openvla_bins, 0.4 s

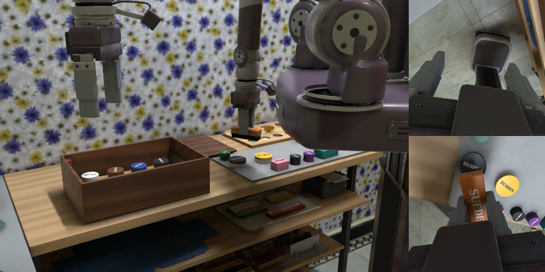R 128 -21 1270, 1 95 30, 50 -27 83, 29. L -168 -56 683, 1 96 29, 14 -29 95, 94. Camera 484, -1 -96 -29

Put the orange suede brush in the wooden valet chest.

57 127 73 128 74 112 41 128 128 128 128 128 128 255
